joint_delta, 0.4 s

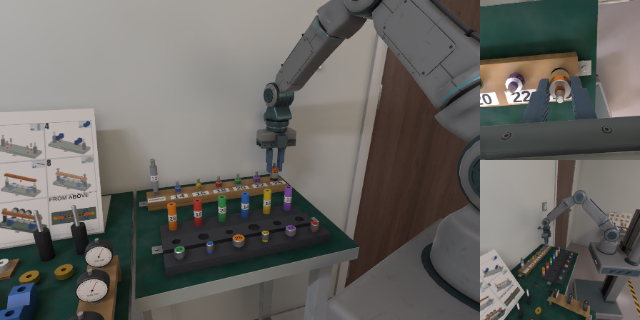R joints 17 45 9 91 -9 45 13, 616 -104 57, -1 1 -100, -30 -95 0, 24. Torso joints 518. Base. Camera 12 471 392, 76 -55 -35, -59 -81 1

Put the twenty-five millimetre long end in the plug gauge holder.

R499503499503499493501476 B500500500
